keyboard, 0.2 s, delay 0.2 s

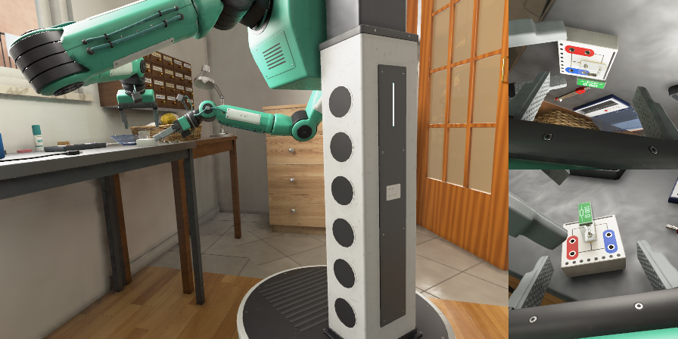R -356 17 1061, -88 42 -21, -23 0 97, 92. L -398 -32 1023, -12 85 52, -97 0 -23, 92. Camera 806, -1 15 99, 100 5 0

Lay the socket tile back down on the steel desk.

R> d18 r27 w6 L> d2 f16 w11 x5
